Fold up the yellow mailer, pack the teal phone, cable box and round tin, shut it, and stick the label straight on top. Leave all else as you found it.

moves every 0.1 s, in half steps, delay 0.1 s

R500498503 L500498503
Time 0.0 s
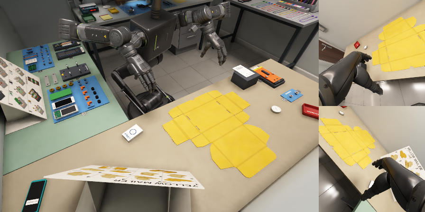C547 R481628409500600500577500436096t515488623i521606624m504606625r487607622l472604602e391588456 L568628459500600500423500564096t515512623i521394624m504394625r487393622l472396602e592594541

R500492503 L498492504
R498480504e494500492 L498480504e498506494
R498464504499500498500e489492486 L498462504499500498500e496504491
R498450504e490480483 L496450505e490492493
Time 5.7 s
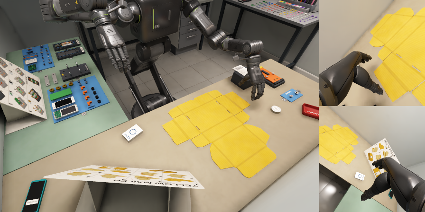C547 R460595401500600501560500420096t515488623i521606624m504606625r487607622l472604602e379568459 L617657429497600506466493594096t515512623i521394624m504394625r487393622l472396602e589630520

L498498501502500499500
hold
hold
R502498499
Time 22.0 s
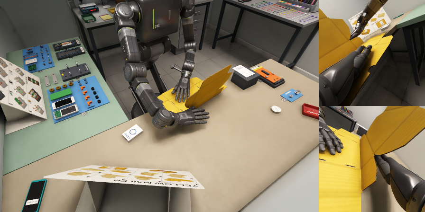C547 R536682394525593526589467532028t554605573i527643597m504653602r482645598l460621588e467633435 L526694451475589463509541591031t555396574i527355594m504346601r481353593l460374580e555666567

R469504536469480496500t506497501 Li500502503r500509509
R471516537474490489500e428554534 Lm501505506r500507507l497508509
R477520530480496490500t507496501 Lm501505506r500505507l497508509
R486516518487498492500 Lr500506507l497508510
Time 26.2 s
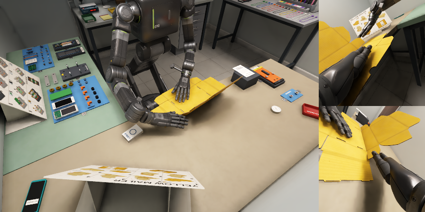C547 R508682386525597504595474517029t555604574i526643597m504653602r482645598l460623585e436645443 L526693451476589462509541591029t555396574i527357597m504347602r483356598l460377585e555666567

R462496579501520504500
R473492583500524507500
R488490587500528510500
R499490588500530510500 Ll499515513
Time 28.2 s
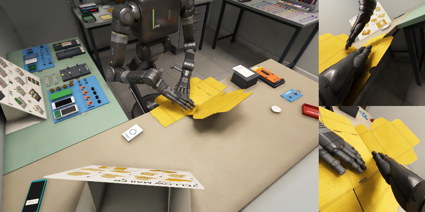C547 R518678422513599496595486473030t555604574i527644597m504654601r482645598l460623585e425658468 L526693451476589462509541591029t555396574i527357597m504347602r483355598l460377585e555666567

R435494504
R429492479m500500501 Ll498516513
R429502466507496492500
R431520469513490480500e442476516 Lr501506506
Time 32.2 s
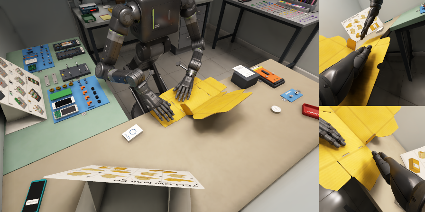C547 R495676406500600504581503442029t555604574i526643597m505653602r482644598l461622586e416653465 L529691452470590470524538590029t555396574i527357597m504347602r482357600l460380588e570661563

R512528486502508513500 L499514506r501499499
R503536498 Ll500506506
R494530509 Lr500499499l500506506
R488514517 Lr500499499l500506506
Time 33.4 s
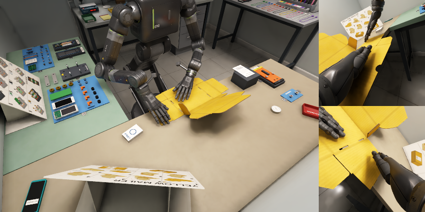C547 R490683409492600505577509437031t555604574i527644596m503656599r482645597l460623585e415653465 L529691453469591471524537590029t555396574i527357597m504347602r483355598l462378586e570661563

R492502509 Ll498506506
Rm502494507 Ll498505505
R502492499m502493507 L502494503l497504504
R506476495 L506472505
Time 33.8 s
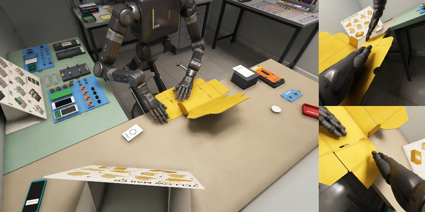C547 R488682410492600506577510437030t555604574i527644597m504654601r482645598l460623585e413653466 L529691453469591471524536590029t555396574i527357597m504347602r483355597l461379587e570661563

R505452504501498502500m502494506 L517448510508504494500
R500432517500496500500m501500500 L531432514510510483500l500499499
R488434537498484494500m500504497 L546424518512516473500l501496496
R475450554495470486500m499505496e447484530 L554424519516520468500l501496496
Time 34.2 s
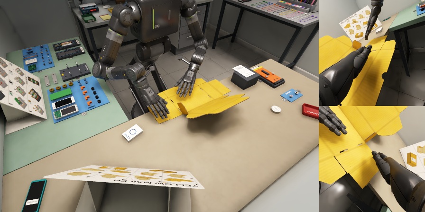C547 R488672412492600505579509439027t555604574i527644597m505649606r482645598l460623585e413651463 L533680455476594477530530591029t555396574i527357597m504347602r483355598l459381589e575659561

R468468564492460483500m499503497e431484552 L563424510517526467500
R470476563491456482500e433480558 L568424501518532471500l500499499
R474480555492460483500e444480552 L576424485516538478500
R481484542495468486500m500499500 L578428474515540486500
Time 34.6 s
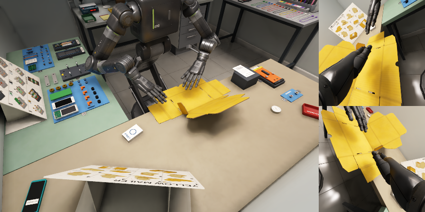C547 R482665425504600498593495464028t555604574i527644597m505651605r482645598l460623585e401647472 L548664457495600492553510584029t555396574i527357597m504347602r483355598l460377586e590647550

R491492527497480492500 L568436471513536490500
R498496511499492496500m500499500 L554446475511528494500
Rm500505494 L532466483508518497500
L515486494
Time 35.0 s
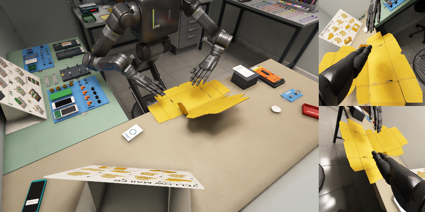C547 R481664430510599497597489476026t555604574i527644597m505647609r482645598l460623585e395645478 L561652452501600501572499569029t555396574i527357597m504347602r483355598l460377585e598633536

hold
Rm500503496 L501500502
Rm500499500
hold
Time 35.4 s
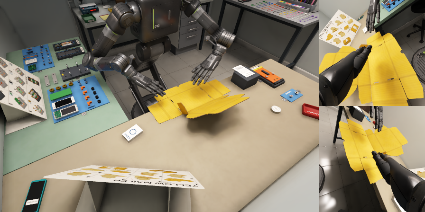C547 R481664430510599497597489476028t555604574i527644597m505651606r482645598l460623585e395645478 L561651451501600502573498568029t555396574i527357597m504347602r483355598l460377585e598631534

Rm500504495
R500498503 L503500500
hold
hold
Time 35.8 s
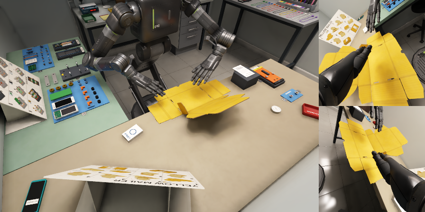C547 R481664430510599497597489476028t555604574i527644597m505650606r482645598l460623585e395645479 L562652451501600502573498568029t555396574i527357597m504347602r483355598l460377585e598631534

Rm500499500 L501500502
hold
Rm500504495 Lt501501501i500500501
Rm500506493 Lt514512507i499506507m501504504r500503504
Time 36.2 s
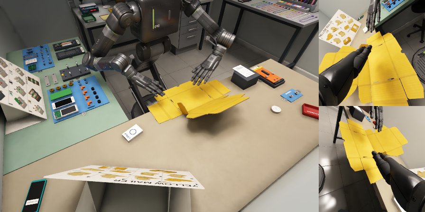C547 R481664430510599497597489476026t555604574i527644597m505647609r482645598l460623585e395645479 L562652451501600502573498568029t555396574i527357597m504347602r483355598l460377585e598631534

Lt523538524i499516515m501516513r501528518l501513510
Lt510567540i498530523m502528519r504579515l507548519
Rm500499500 Lt471587543i498530519m502538517r507597476l516577495
Lt441581527m501528511r506569450l516565467
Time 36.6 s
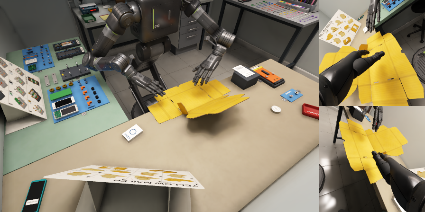C547 R481664430510599497596489476028t555604574i527644597m505651606r482645598l460623585e395645479 L561652451501600502573498568056t575444606i525378617m506369619r485413619l463410603e598631534

Rm500503496 Li499510505m500518504r503525456l519530460
Rm500506493 Lt476525498l508505478
Lt490509497r500500495l500501492
Lt495503499r500500498
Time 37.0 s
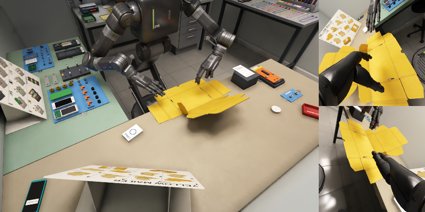C547 R481664430510599497596489476028t555604574i527644597m505650606r482645598l460623585e395645479 L562652451501600502573498568096t520510624i524394624m506393625r490460568l479461564e598631534

R503500508500496500500 L499504498500502500500t495496501i500508501m500504500r500500498l500500497
R506506528500488497500m500499500 L490518487500506500500t498489501i500513501m500510500
R510514553500480493500 L484528482500508500500t499488501i500514501m500512500
R515522574500472490500m500499500 L489528486500506500500t500489500i500512500m500512500
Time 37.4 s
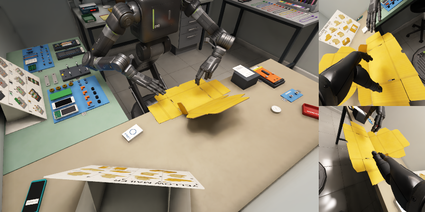C547 R481665433512599498598488482027t555604574i527644597m505649607r482645598l460623585e395645480 L560654449501600502575498566087t515504625i524405625m506401625r490460566l478461560e597631533

R520524586500466487500m500505493 L497522492t500490500i500512500m500512500
R523526590502464486500 L501520494t500489500i500509500m500512500
R523526590502464486500e496506541 L502520496t500495500m500506500
R525528589502464486500e499506536 L502520496t500497500i500502500m500505500
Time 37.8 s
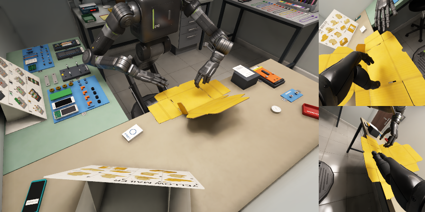C547 R486671454522597503597478509028t555604574i527644597m505650606r482645598l460623585e392646491 L559660447501600502576498565058t515490625i524419626m506416625r490460566l478461560e595633531

R530532585500466487500e505508529 L502520496t500497500m500503500
R536542583502470489500m500499500e513512528 L501520494
R539556575502478493500m500503496e521522532 L502522496t500497500i500503500m500502500
R545572566502488496500 L502520496t500501500i500501500m500501500
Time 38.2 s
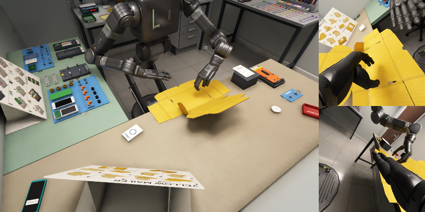C547 R493678469528596509592471527027t555604574i527644597m505648608r482645598l460623585e393647496 L559664446501600502576498565054t515488625i524419625m506419625r490460566l478461560e594634531

R541582551 L502520496t500499500i500499500
R527584529 L501520494i500499500
R516582508 L502522496
R512572489e525518504 L502520496
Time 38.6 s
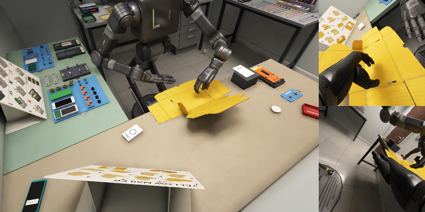C547 R500696478529595510590470530028t555604574i527644597m505650606r482645598l460623585e399652502 L559668445501600501576498565053t515487625i524420625m506420625r490460566l478461560e593636531

R516556475 L502520496
R524528462 L502520496
R526508458 L500522497
R515498474 L502522499
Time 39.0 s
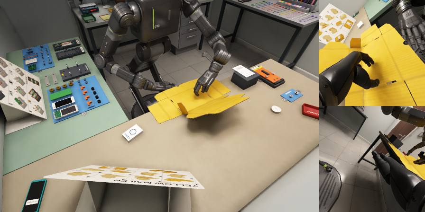C547 R504705472529595510590470530028t555604574i527644597m505650606r482645598l460623585e405656500 L559673444501600502576498565052t515487625i524420625m506420625r490460566l478461560e591637531

L500522500
R500498500 L501520502
R501498502 L500518503
L501522502
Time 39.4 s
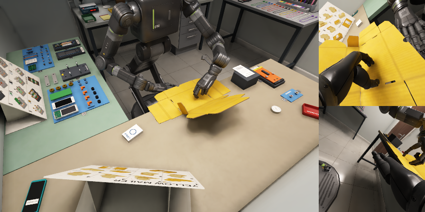C547 R505705470529595510590470530028t555604574i527644597m505650606r482645598l460623585e407657497 L559677444501600501576499565052t515487625i524421625m506421625r490460566l478461560e590639532

L502528503i500499500m500499500
L504528502
Lm501497501
R502500496500500500500 Lt500499500i500497501
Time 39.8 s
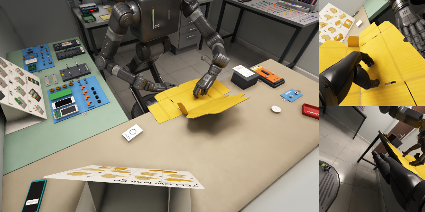C547 R505705471529595510590469530028t555604574i527644597m505650606r482645598l460623585e407657497 L559677444501600500576499565052t515488624i524422625m506422625r490460566l478461560e590639532

hold
Lt499498500m500496501
L504528505503500498500i500496501
Lm500495501
Lt499498500i500495501
R502500496
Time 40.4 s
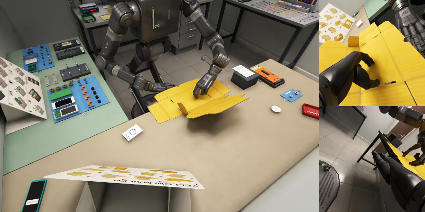C547 R505705470529595510590469530028t555604574i527644597m505650606r482645598l460623585e407657497 L559677444500600500576500565052t516488624i524421625m506420625r490460566l478461560e590639532

Lt499497500
Li500494501
hold
Lm500496502
hold
R502484496 Li499494500
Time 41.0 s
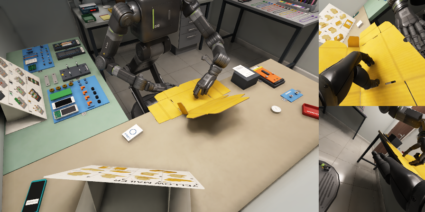C547 R505705470529595510590469530028t555604574i527644597m505650606r482645598l460623585e407657497 L559677444500600500576500565052t516487624i524421626m506419625r490460566l478461560e590639532

R504462495 Lt498498500
R502446493 Li499493500m500497501
R502444493
R507442490e500498487 Li500494500
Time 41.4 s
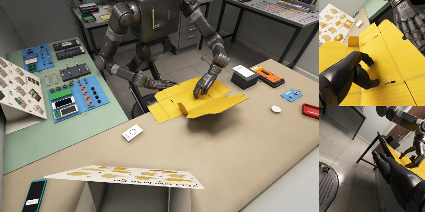C547 R505698470529595510590470530028t555604574i527644597m505650606r482645598l461622585e406657496 L559677444500600500576500565053t515487624i523420625m506419625r490460566l478461560e590639532

R512442486e508502484
R518444477l499501499e512504473 Lt498498500
R520450467e518506464
R526462458l498502498
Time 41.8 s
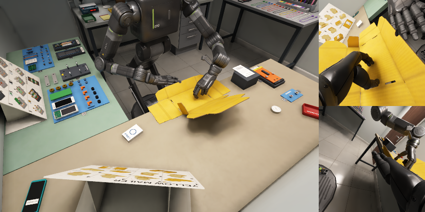C547 R507687467529595510590470530028t555604574i527644597m505650606r482645598l461622586e407657492 L559677444501600500576500565053t515487624i523419625m506419625r490460566l478461560e590639532

R529474453 Li501495501m501498502
R530486450 Lt497498500
R531498449l496501498
R528508454l495502497
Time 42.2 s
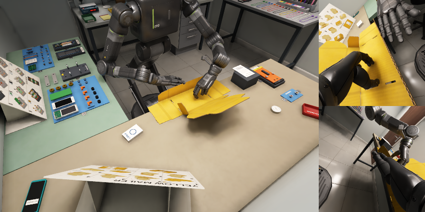C547 R512682458529595510590470531028t555604574i527644597m505650606r482645598l463622587e413658483 L559677444500600499576500565052t515486624i523420626m506419625r490460566l478461560e590639532

R521514464
R517518472l494502497
R515520474l493502496 Li501494500
R512516479
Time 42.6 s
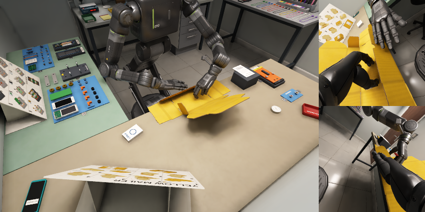C547 R516685451529595509590469531028t555604574i527644597m505650606r482645598l462624584e419659477 L559677444500600499576500565052t514486624i524420626m506419625r490460566l478461560e590639532

R508510487 Lt499499500
Rl495500498
Rl494500498 Lt499500500
Rl494499498 Li500496500
Rl494500497
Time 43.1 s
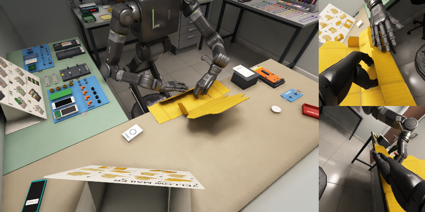C547 R517685450530595509590469531028t555604574i527644597m505650606r482645598l461624584e420660477 L559677443501600499576500565052t514486624i524419625m507419625r490460566l478461560e590639532

Rl494499498
R502506496l494500497 Li500497500
R493496508l494500497 Lt500500499
R484484525l494501495e480500520
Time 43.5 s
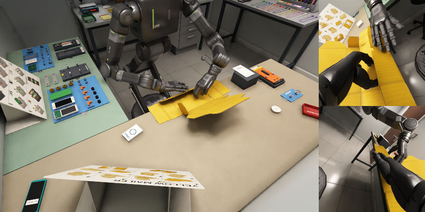C547 R517685451530595509590469531028t555604574i527644597m505650606r482645598l459623585e419659477 L559677443501600499576500565052t514486624i524419625m506420625r490460566l478461560e590639532

R471478542l495501495e467496533 Lt501500500
R464482552l497503493e457490540 Lt500500501m500497502
R448470547l497502494e442480536
R433452533l498503492e431468527 Li500498501
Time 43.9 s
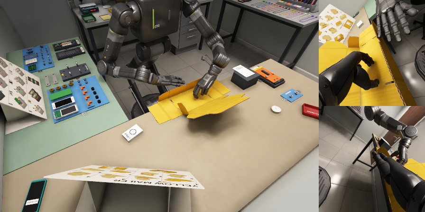C547 R510681459529595509590469531028t555604574i527644597m505650606r482645598l455624583e413659483 L559677443500600499576500565053t514487624i524419625m506420625r490460566l478461560e590639532

R424434502501502502500l501503494e430460510
R429428466502506499500l505499502 Lt501500500
R436434435503510498500l506497507
R443446421503514498500l504496507
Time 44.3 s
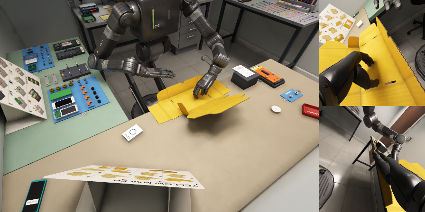C547 R495667458531595508591468527028t555604574i527644597m505650606r482645598l457626579e400651485 L559677443500600499576500565052t514487624i524419626m506420625r490460566l478461560e590639532

R448458421502516499500
R459466433500514497500 Li500498500m500496501
R476480458
R493492480
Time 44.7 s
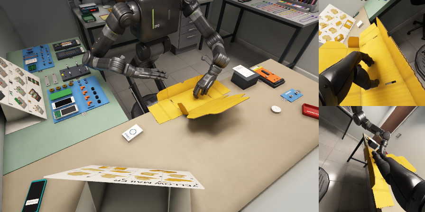C547 R484658443534594506592466518028t555604574i527644597m505650606r482645598l460623585e394645482 L559677443500600499576501565052t514487624i524419626m506420625r490460566l478461560e590639532

Lt502499501
R504500499
Lm500495501
hold
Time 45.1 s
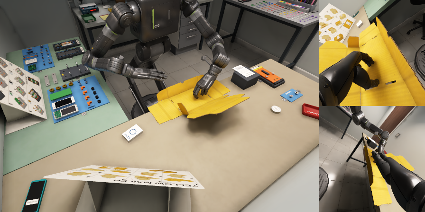C547 R484658442534594506592466518028t555604574i527644597m505650606r482645598l460623585e394645481 L559677443501600500576500565052t514487625i524419625m506420625r490460566l478461560e590639532

Lt502500500
R504500499
Li500499500
Lm500495502
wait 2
Ri498492509m500501498 Lt503500500
Ri497494507m499494506 Li500500501
Ri497495506m499486512
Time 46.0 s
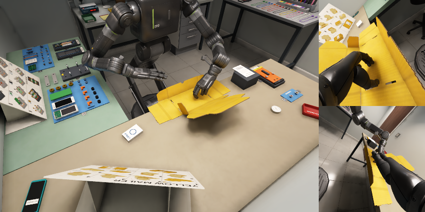C547 R484658442533594506592466518027t555604574i527642599m505650607r482645598l460623585e394645481 L559677443501600500576500565052t515487624i524419625m506420625r490460566l478461560e590639532

Ri498486511m499485512
Ri499486511m499484511 Lm500494502
Ri499485510
Ri499484508
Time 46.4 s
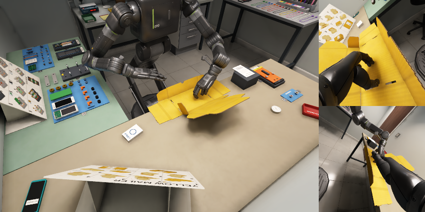C547 R484658442533594506592466518007t555604574i523625614m503626625r482645598l460623585e394645481 L559677443500600499576500565052t515487624i524419626m506420625r490460566l478461560e590639532

Ri499484508
Ri499483506
Ri499483505
Ri499483504 Lm500493502
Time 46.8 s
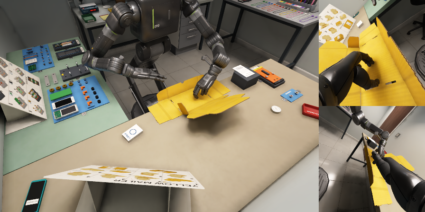C547 R484658442534594506592466518000t555604574i522605623m503623627r482645598l460623585e394645481 L559677443500600499576501565052t515487624i524419626m506420625r490460566l478461560e590639532

Ri499483502 Li500500499
R502504496i500485501 Lm500493501
R498520491i500490500e506508508
R496540485i500495500e508512511 Lt501500501
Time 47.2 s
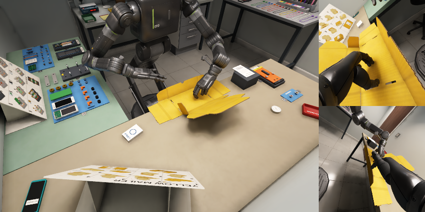C547 R484658442533594506592466518000t555604574i521586626m503623627r482645598l460623585e394645481 L559677443500600499576500565052t515487624i524419625m506420625r490460566l478461560e590639532

R504560485e512516513 Li500501501m500493502
R512570483e517518510
R521552472e524516489
R529524458 Lt501500500
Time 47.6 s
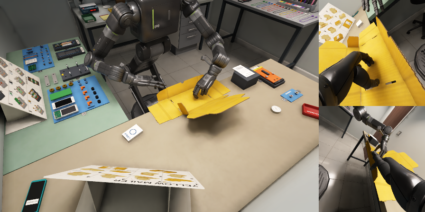C547 R484669439533594506592466518000t555604574i521581626m503623627r482645598l460623585e396648484 L559677443501600500576499565053t515487625i524419625m506419625r490460566l478461560e590639532

R534516449501500504500m496502499
R537516449m495500500 Lm500494502
R540514450500496507500m496497502
R543510455499490506500m497496502 Li500501500
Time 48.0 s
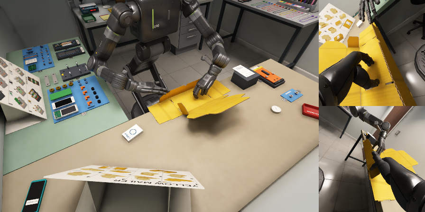C547 R490672430536593507591464518000t555604574i521581626m502635620r482645598l460623585e403650475 L559677443501600500576500565053t515487625i524419625m506419625r490460566l478461560e590639532

R549502463498484504500i500499499
R555498473500480503500
R558494491500476503500i499500499
R558492507500476500500i499502500
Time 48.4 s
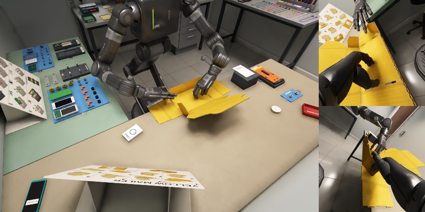C547 R501674422532594511589466530000t555604574i521578625m499627625r482645598l460623585e416650460 L559677443501600500576500565053t515487625i524420625m506420625r490460566l478461560e590639532

R548494527500482500500i499504501 Lt501499500
R536496541500488500500i500506501
R524498552500494500500i501506501 Li499501501
R518500557m498502499 Lt500499500
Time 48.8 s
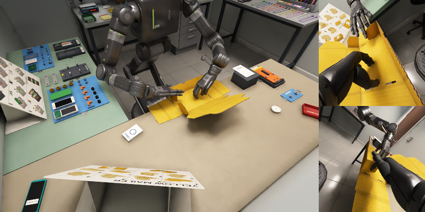C547 R509672428531594514585466541000t555604574i519578625m499629624r482645598l460623585e420652458 L559677443501600499576500565053t515487624i524420625m506420625r490460566l478461560e590639532

R512502559i504509501m497499500
R506500551i504504500
R503500530i503499499 Li500501500m501494502
R504500509503500500500i501496499
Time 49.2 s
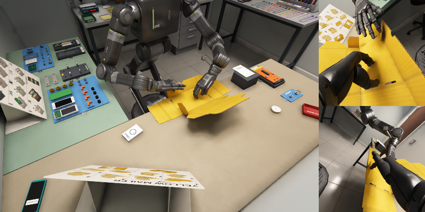C547 R511672439530594514585466541000t555604574i523586626m497628624r482645598l460623585e418653463 L559677443500600499576501565053t515487624i523420626m506419625r490460566l478461560e590639532

R509496486510504503500
R514488469520512503500
R523484460528518504500
R527482460532522503500i501499499
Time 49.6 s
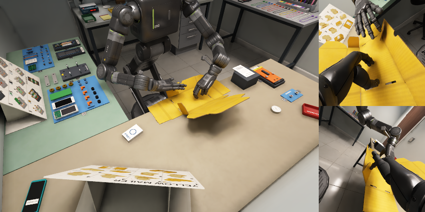C547 R512671438530593520586464535000t555604574i524582625m496628623r482645598l460623585e420653461 L559677443500600499576500565053t515487624i524420626m506419625r490460566l478461560e590639532

R529480463534526502500i501499499
R529480465534528499500e532508499
R528482471532526499500
R523486478524520499500
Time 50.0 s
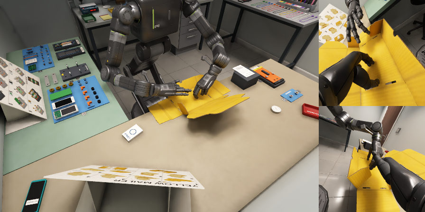C547 R518667430535586537591459510000t555604574i525581624m496628623r482645598l460623585e427654459 L559677443500600499576500565053t515487624i524420626m506419625r490460566l478461560e590639532

R515494486513512500500
hold
Li499501499
R502500499500500500500 Lm500494501
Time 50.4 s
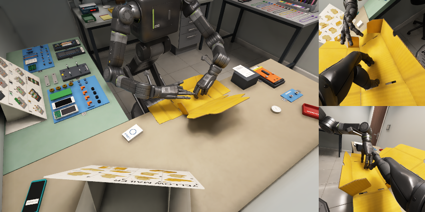C547 R521665428539582543591459496000t555604574i525581624m496628623r482645598l460623585e429655459 L559677443500600499576500565053t515487624i524420626m506419625r490460566l478461560e590639532

hold
R505500494 Lt499499500
R522506476 Li501500501m500495502
R536514458
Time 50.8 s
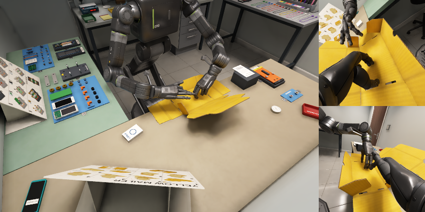C547 R521665427539582543591459496000t555604574i525581624m496628623r482645598l460623585e430655459 L559677443501600500576499565052t515487624i523420625m506419625r490460566l478461560e590639532

R540526450 Li501499501
R535534453
R522538473
R507536492
